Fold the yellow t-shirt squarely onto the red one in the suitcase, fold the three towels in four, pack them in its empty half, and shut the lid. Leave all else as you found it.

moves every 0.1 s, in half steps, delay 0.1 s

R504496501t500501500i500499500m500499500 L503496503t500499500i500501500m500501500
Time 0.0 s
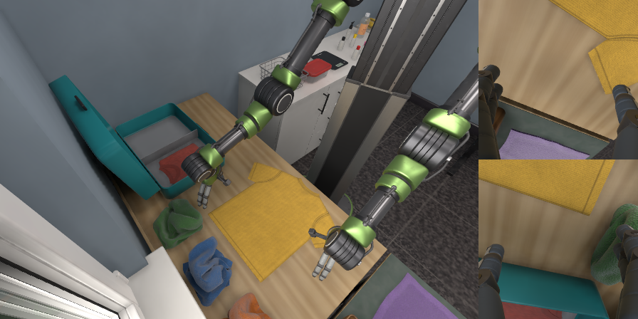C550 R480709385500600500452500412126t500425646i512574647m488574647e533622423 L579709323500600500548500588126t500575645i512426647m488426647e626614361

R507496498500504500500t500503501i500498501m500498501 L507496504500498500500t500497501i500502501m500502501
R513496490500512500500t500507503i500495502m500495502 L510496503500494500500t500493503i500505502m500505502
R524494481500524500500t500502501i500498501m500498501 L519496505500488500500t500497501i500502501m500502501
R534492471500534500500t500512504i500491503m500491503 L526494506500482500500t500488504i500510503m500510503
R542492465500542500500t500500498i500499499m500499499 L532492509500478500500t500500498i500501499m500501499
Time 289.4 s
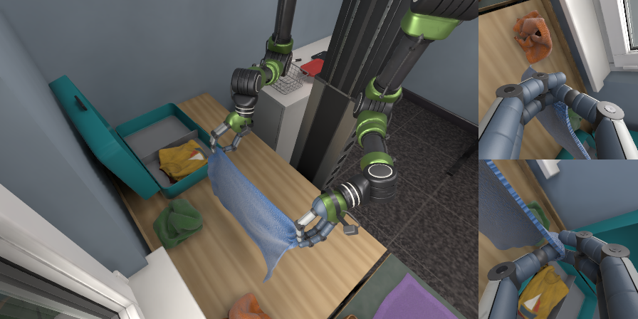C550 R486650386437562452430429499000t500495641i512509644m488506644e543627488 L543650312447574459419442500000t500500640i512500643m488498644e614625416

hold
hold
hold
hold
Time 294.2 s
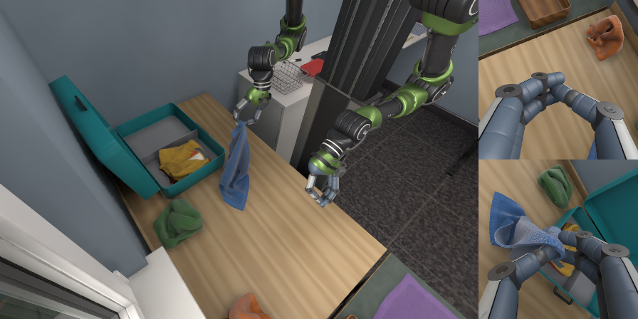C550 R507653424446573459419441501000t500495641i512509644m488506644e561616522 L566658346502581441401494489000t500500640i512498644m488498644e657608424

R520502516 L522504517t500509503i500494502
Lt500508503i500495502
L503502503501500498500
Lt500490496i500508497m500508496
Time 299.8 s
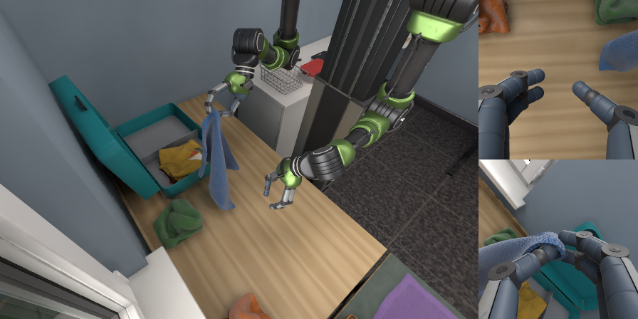C550 R482617395434536434440422517000t500495641i512509645m488506644e550626497 L530673355460590481459501591034t500526645i512475647m488475647e622625409

R483466481492498508500 L483516518505540526500t500502500i500498500m500498500
R488470484494498507500 L488518521505534535500t500501500
R491474489495498505500 L492516521506532539500t500501500i500498500
R494476492495500505500 L494516521505528541500t500501500m500499500
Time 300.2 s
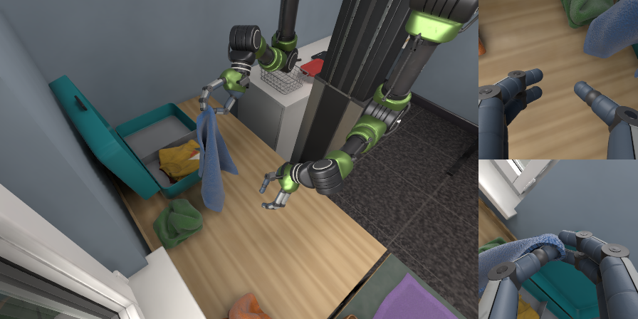C550 R480612392434531432443420519000t500495641i512509645m488506644e548626494 L526675358443582494480493598037t500528645i512474647m488473647e620626409

R494478492495500503500 L496516522505528543500t500502500m500499500
R494478492495500503500 L494518521505526543500
R494480492495498503500 L494518523504528545500i500499500m500498500
R493480494495498503500 L494518521505528543500
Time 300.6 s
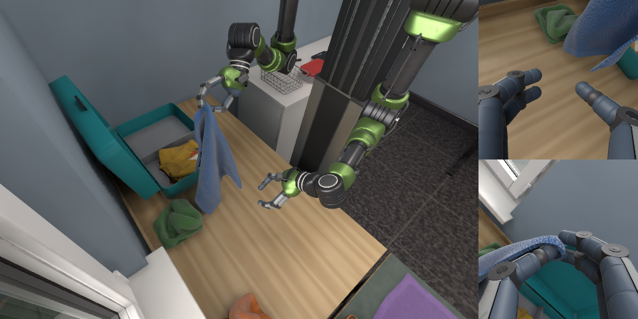C550 R478609391433529431444420521000t500495641i512509645m488506644e547627492 L525678362426567506497488599040t500529646i512472647m488472647e618626409

R493480494495500505500 L494518521507528543500t500501500i500498500
R493478494495500505500 L494518523507528543500
R494480492495500505500 L494518521507526543500t500502500i500498500m500498500
R494480492 L494516521505526543500
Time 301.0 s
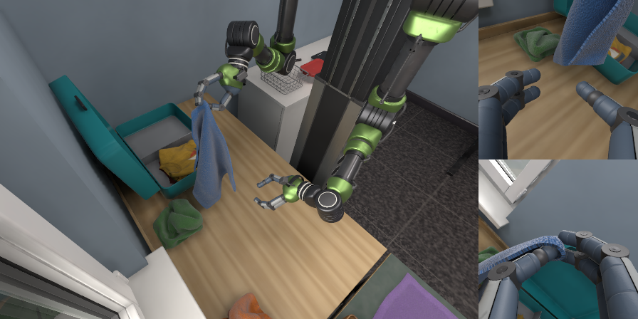C550 R477606389433525430445420523000t500495641i512509645m488506644e546627490 L523681366414547520515486598042t500530646i512471647m488471647e613627404

R495482495495500503500 L495514519503524540500
R495484495 L495514517503522534500
R497486497 L496510515503516526500
R499490498498500501500 L499506510
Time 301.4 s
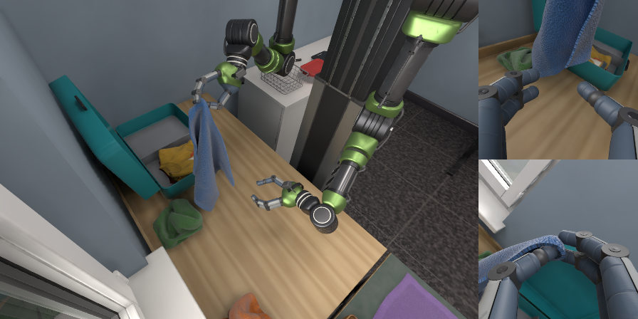C550 R476603388433523430446419525000t500495641i512509645m488506644e545627488 L522683368409528532530488595044t500531645i512470647m488470647e609627397

hold
L501500502499502502500
hold
hold
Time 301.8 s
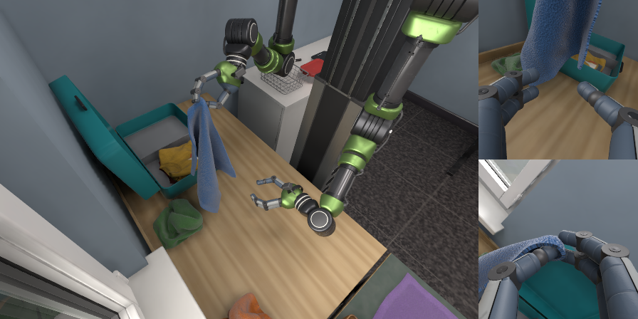C550 R476603388433523429446419525000t500495641i512509645m488506644e544627488 L522683369409525534532489594044t500531645i512470647m488470647e608627396

hold
hold
R501498502
R503498505
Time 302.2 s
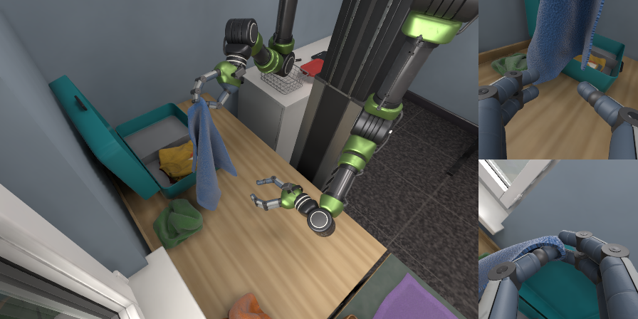C550 R476603388433523429446419525000t500495641i512509645m488506644e544627488 L522683369409525534532489594044t500531645i512470647m488470647e608627396

hold
hold
hold
hold
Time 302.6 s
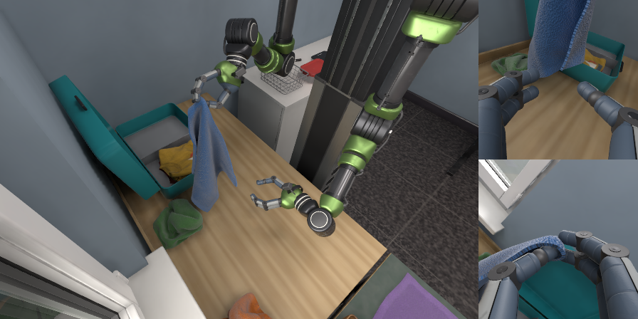C550 R476603388433522429446419525000t500495641i512509645m488506644e545627488 L522683369409525534532489594044t500531645i512470647m488470647e608627396

hold
B499506500
B495518501
B491534502
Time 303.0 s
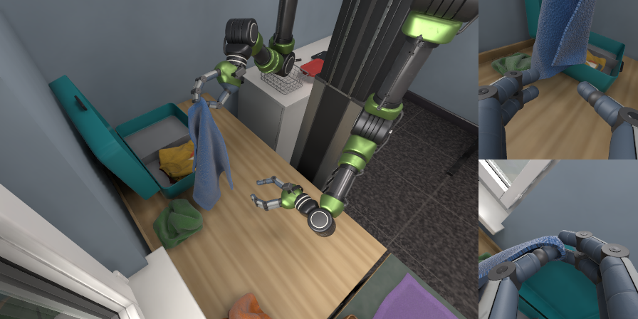C550 R477603387433523429446420525000t500495641i512509645m488506644e547627487 L523683368409526534532489594044t500531645i512470647m488470647e610627394

B488545502
B487550502
L510500494 B488547502
B491537502
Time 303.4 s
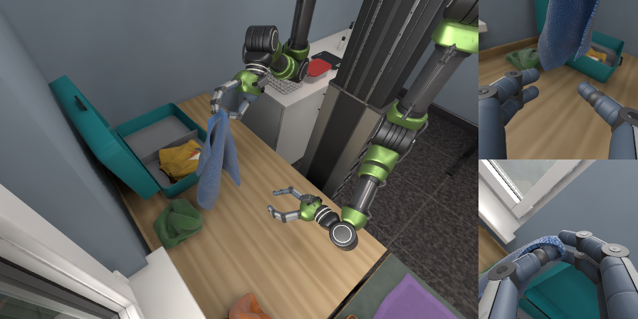C550 R495603372433522429447419525000t500495641i512509645m488506644e562627474 L541683354409525533531489594044t500531645i512470647m488470647e626627382

B495520501
hold
hold
hold
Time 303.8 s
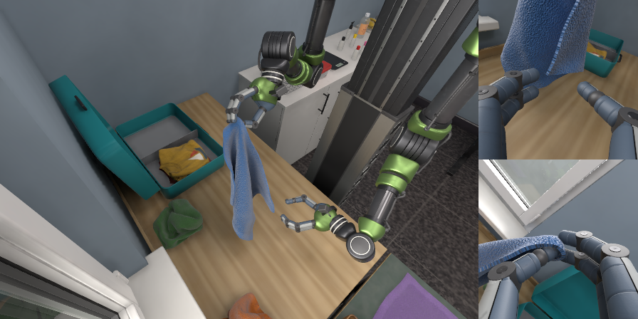C550 R498603370433522429446419525000t500495641i512509645m488506644e566627471 L544683351409525533531489594044t500531645i512470647m488470647e630627379

hold
hold
hold
hold
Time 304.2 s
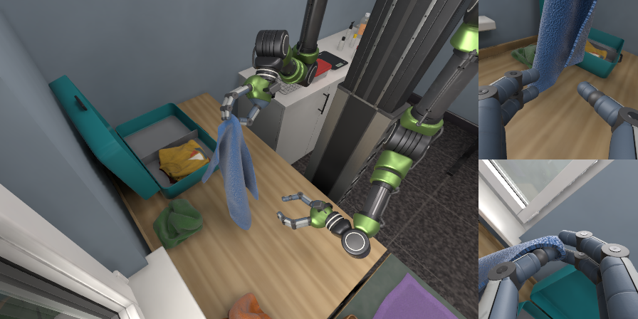C550 R498603370433522429446419525000t500495641i512509645m488506644e566627471 L544683352409525533531489594044t500531645i512470647m488470647e630627379

hold
hold
hold
hold
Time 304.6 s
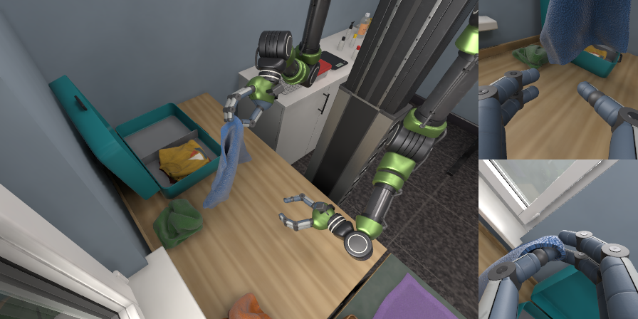C550 R498603370433523429446419525000t500495641i512509645m488506644e566627471 L544683351409525533531489594044t500531645i512470647m488470647e630627379

hold
hold
hold
hold
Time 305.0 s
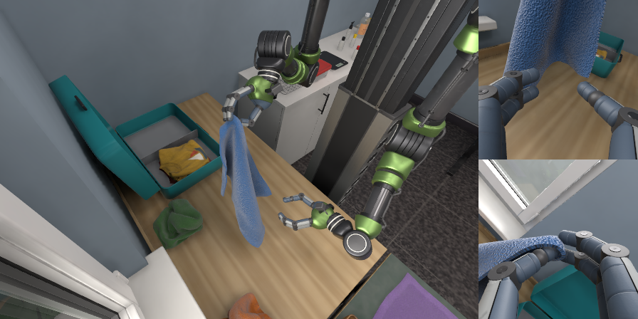C550 R498603370433522429446419525000t500495641i512509645m488506644e566627471 L544683351409525533531489594044t500531645i512470647m488470647e630627379

hold
hold
hold
hold
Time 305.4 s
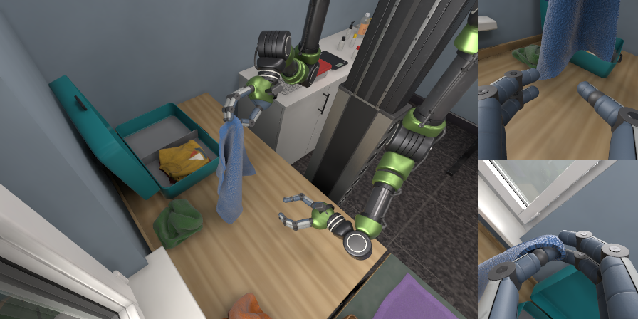C550 R498603370433523429446419525000t500495641i512509645m488506644e566627471 L544683352409525533531489594044t500531645i512470647m488470647e630627379

hold
hold
hold
hold
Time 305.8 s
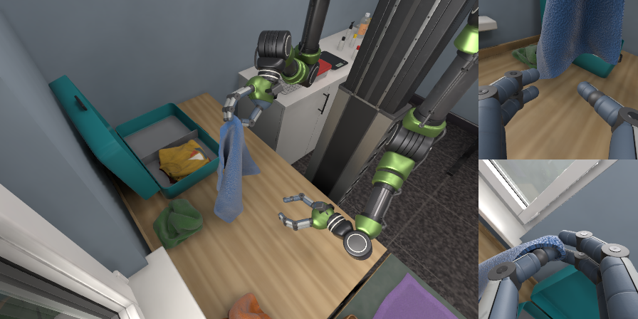C550 R498603370433522429446419525000t500495641i512509645m488506644e566627471 L544683351409525533531489594044t500531645i512470647m488470647e630627379

hold
hold
hold
hold
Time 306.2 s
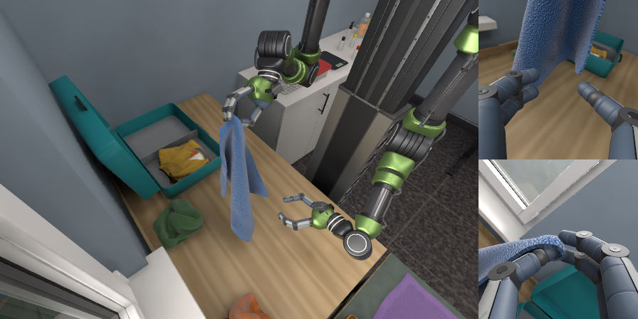C550 R498603370433523429446419525000t500495641i512509645m488506644e566627471 L544683351409525533531489594044t500531645i512470647m488470647e630627379

hold
hold
hold
hold
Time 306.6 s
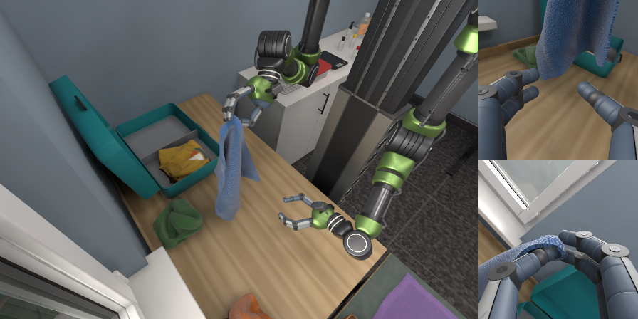C550 R498603370433522429446419525000t500495641i512509645m488506644e566627471 L544683351409525533531489594044t500531645i512470647m488470647e630627379

hold
hold
hold
hold
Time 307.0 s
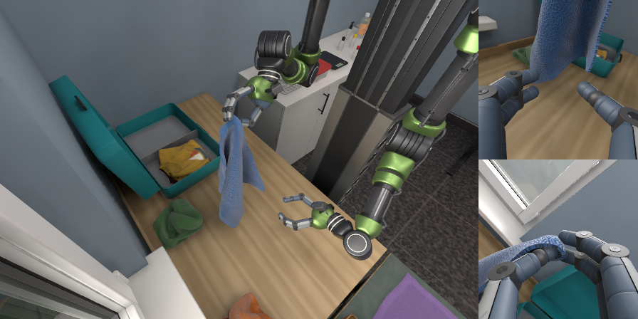C550 R498603370433522429446419525000t500495641i512509645m488506644e566627471 L544683351409525533531489594044t500531645i512470647m488470647e630627379

hold
hold
hold
hold
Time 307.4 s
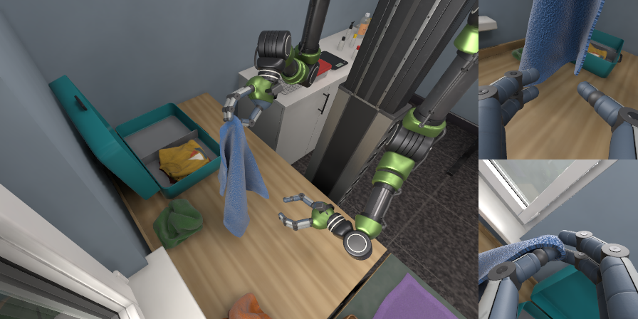C550 R498603370433522429446419525000t500495641i512509645m488506644e566627471 L544683351409525533531489594044t500531645i512470647m488470647e630627379

hold
hold
hold
hold
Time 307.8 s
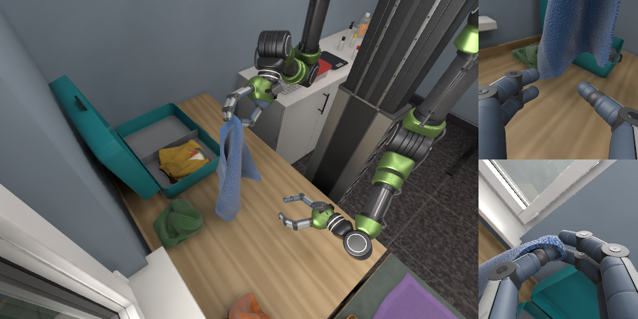C550 R498603370433522429446419525000t500495641i512509645m488506644e566627471 L544683351409525533531489594044t500531645i512470647m488470647e630627379

hold
hold
hold
hold
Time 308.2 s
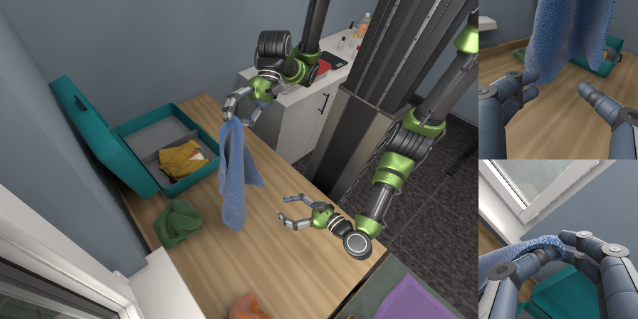C550 R498603370433522429446419525000t500495641i512509645m488506644e566627471 L544683351409525533531489594044t500531645i512470647m488470647e630627379

hold
hold
hold
hold
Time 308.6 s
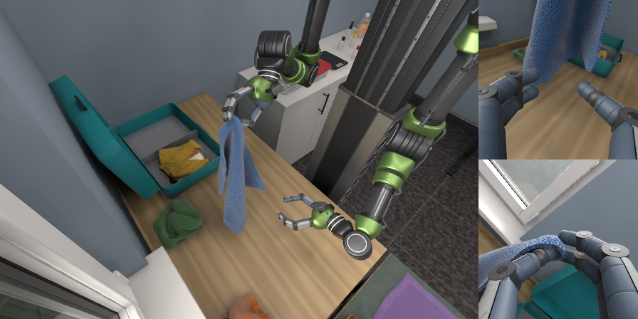C550 R498603370433522429446419525000t500495641i512509645m488506644e566627471 L544683351409525533531489594044t500531645i512470647m488470647e630627379

hold
hold
hold
hold
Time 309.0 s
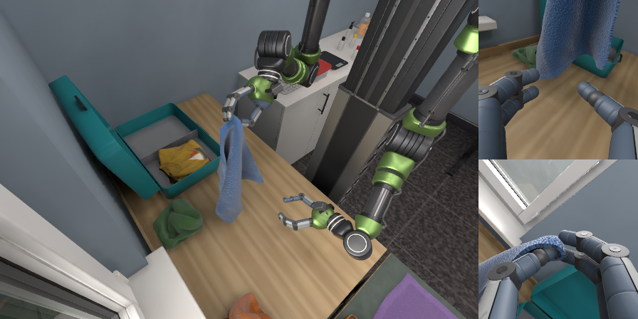C550 R498603370433522429446419525000t500495641i512509645m488506644e566627471 L544683351409525533531489594044t500531645i512470647m488470647e630627379

hold
hold
hold
hold
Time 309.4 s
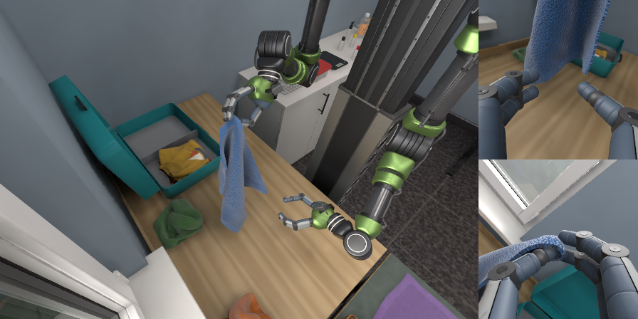C550 R498603370433522429446419525000t500495641i512509645m488506644e566627471 L544683351409525533531489594044t500531645i512470647m488470647e630627379

hold
hold
hold
hold
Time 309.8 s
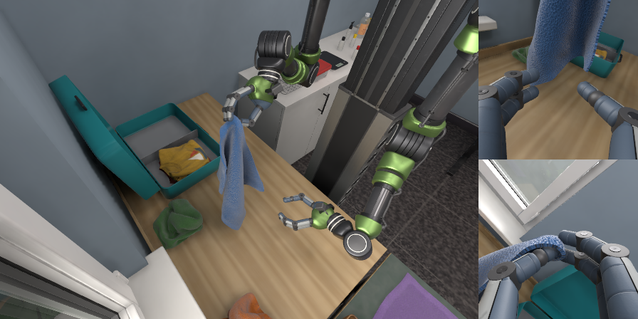C550 R498603370433522429446419525000t500495641i512509645m488506644e566627471 L544683351409525533531489594044t500531645i512470647m488470647e630627379

hold
hold
hold
hold
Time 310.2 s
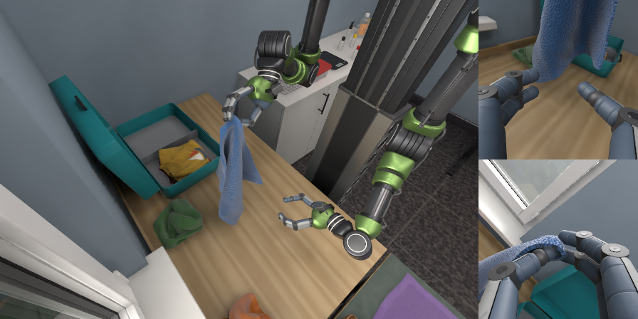C550 R498603370433522429446419525000t500495641i512509645m488506644e566627471 L544683351409525533531489594044t500531645i512470647m488470647e630627379

hold
hold
hold
hold
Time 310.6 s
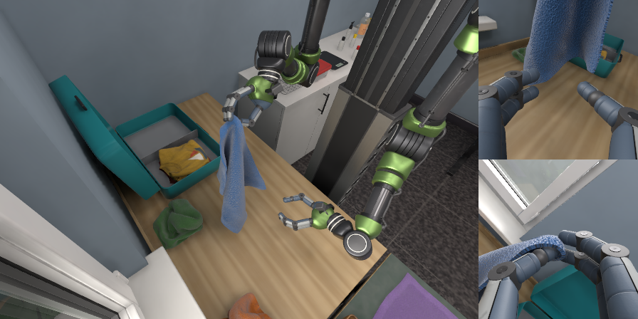C550 R498603370433522429446419525000t500495641i512509645m488506644e566627471 L544683351409525533531489594044t500531645i512470647m488470647e630627379

hold
hold
hold
hold
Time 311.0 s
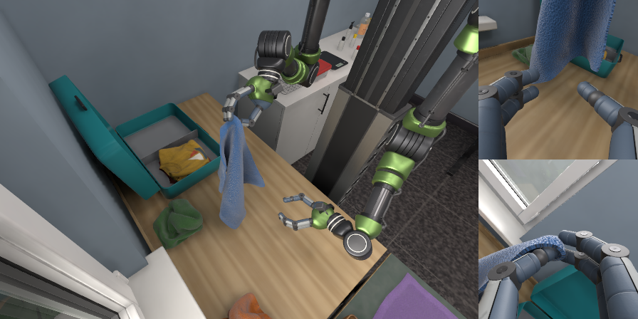C550 R498603370433522429446419525000t500495641i512509645m488506644e566627471 L544683351409525533531489594044t500531645i512470647m488470647e630627379

hold
hold
hold
hold
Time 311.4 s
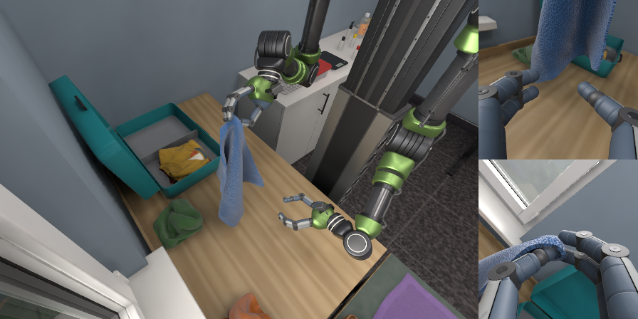C550 R498603370433522429446419525000t500495641i512509645m488506644e566627471 L544683351409525533531489594044t500531645i512470647m488470647e630627379

hold
hold
hold
hold
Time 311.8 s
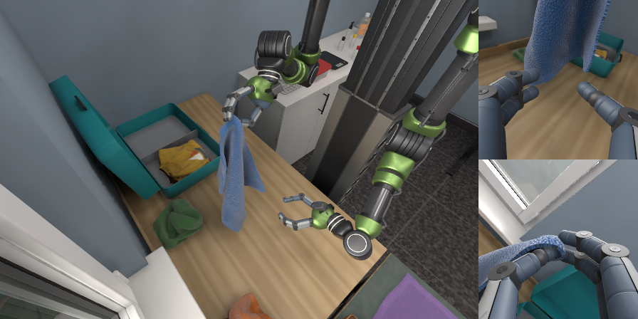C550 R498603370433522429446419525000t500495641i512509645m488506644e566627471 L544683351409525533531489594044t500531645i512470647m488470647e630627379

hold
hold
hold
hold
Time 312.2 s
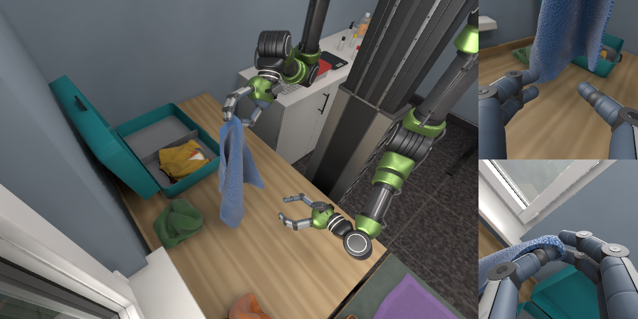C550 R498603370433522429446419525000t500495641i512509645m488506644e566627471 L544683351409525533531489594044t500531645i512470647m488470647e630627379

hold
hold
hold
hold
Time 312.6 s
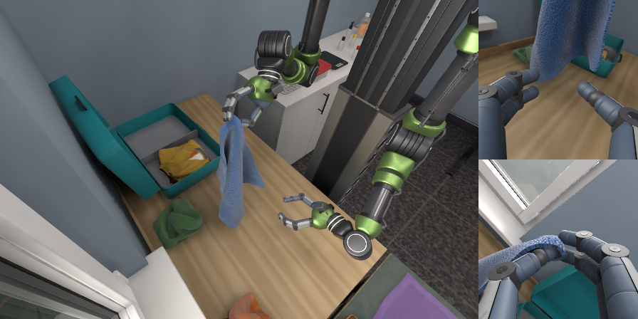C550 R498603370433522429446419525000t500495641i512509645m488506644e566627471 L544683351409525533531489594044t500531645i512470647m488470647e630627379

hold
hold
hold
hold
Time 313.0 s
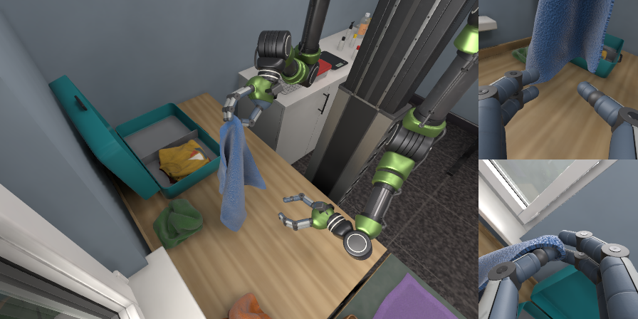C550 R498603370433522429446419525000t500495641i512509645m488506644e566627471 L544683351409525533531489594044t500531645i512470647m488470647e630627379

hold
hold
hold
hold
